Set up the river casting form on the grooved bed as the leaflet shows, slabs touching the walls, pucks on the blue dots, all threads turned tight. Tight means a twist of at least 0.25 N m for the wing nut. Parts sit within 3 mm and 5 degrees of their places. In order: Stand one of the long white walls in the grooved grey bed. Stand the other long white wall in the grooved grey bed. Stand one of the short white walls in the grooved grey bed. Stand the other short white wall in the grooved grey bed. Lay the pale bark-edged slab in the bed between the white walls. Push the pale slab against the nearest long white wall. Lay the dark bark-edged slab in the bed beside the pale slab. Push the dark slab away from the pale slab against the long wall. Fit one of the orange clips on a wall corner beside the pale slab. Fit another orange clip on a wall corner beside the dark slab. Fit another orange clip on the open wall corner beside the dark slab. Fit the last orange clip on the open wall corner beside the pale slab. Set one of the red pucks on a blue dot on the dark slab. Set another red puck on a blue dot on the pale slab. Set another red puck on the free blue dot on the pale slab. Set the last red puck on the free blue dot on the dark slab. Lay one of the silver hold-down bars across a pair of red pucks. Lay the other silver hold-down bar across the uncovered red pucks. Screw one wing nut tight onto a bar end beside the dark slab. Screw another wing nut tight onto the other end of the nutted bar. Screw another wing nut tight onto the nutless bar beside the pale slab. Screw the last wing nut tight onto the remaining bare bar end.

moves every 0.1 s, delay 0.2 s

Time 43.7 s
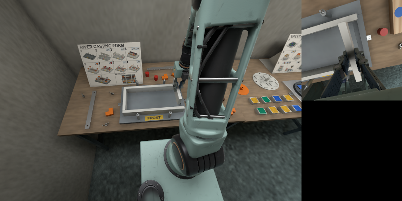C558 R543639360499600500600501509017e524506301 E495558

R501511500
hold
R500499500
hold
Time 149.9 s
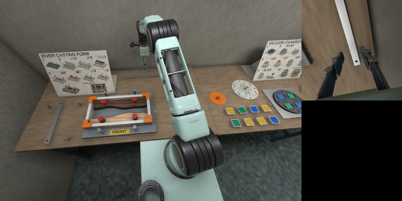C558 R487652422500600501490499599050e508553342 E495558

R475532498
R483529499
R493523499
R499515500
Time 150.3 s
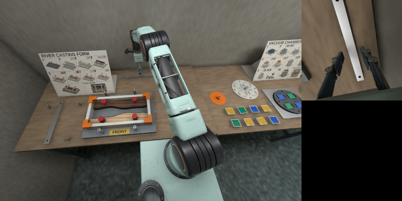C558 R475664421500600500490500599050e501563343 E495558

hold
R500501501
hold
hold
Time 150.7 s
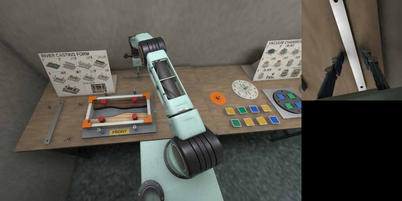C558 R473672421500600501490499599050e500568344 E495558

R500500500500500500460
R500500500500500500460
R500500500500500500460
R500500500500500500460
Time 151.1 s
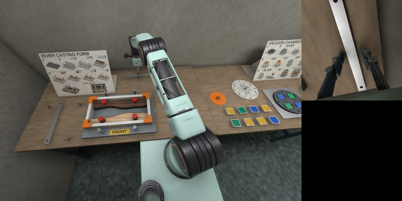C558 R473671421500600501490499599046e500568344 E495558

hold
hold
hold
hold
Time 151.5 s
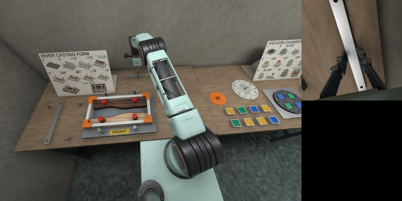C558 R473671421500600501490499599028e500568344 E495558

R500495500
R500486500e496491496
R500472500e497483494
R500459499
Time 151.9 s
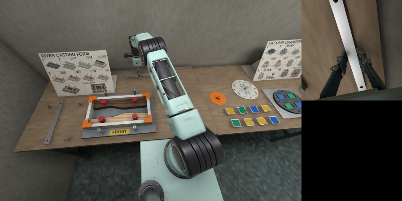C558 R474669421500600501490499599027e500566343 E495558

R500451496500498500500
R500447489500494500500
R500454476500488500500
R499465462500481500500
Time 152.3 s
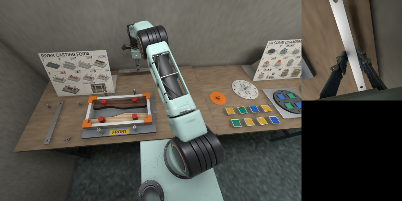C558 R474652420500600501488499599027e500557341 E495558

R499480451499475499500
R500491445499472499500
R500498444499471500500
R500499443499471500500
